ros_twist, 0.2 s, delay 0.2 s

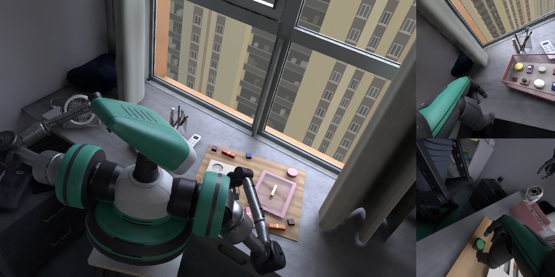R 315 -197 845, 0 -1 -100, -1 100 -1, 22, tips 15 21 124, 16 73 125, 6 44 74, -10 40 66, -22 39 60. L 453 282 1030, 0 -1 -100, -99 -17 0, 23, tips 15 -21 124, 15 -73 126, 7 -44 74, -10 -40 66, -22 -39 60. Base. Camera -625 -201 2046, 74 5 -67, 18 -98 13

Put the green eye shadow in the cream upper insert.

right_twist: {linear: {x: 0.002, y: 0.001, z: -0.009}, angular: {x: 0.00, y: 0.00, z: 0.00}}
right_gripper: {position: 0.022}
right_thumb: {thumb_x: 0.000, thumb_y: 0.000, thumb_z: 0.000}
right_index: {index_x: 0.000, index_y: 0.000, index_z: 0.000}
right_middle: {middle_x: 0.000, middle_y: 0.000, middle_z: 0.000}
right_ring: {ring_x: 0.000, ring_y: 0.000, ring_z: 0.000}
right_little: {little_x: 0.000, little_y: 0.000, little_z: 0.000}
left_twist: {linear: {x: 0.000, y: 0.000, z: 0.000}, angular: {x: 0.00, y: 0.00, z: 0.00}}
left_gripper: {position: 0.024}
left_thumb: {thumb_x: 0.000, thumb_y: 0.000, thumb_z: 0.000}
left_index: {index_x: 0.000, index_y: 0.000, index_z: 0.000}
left_middle: {middle_x: 0.000, middle_y: 0.000, middle_z: 0.000}
left_ring: {ring_x: 0.000, ring_y: 0.000, ring_z: 0.000}
left_little: {little_x: 0.000, little_y: 0.000, little_z: 0.000}
cmd_vel: {linear: {x: 0.000, y: 0.000}, angular: {z: 0.00}}
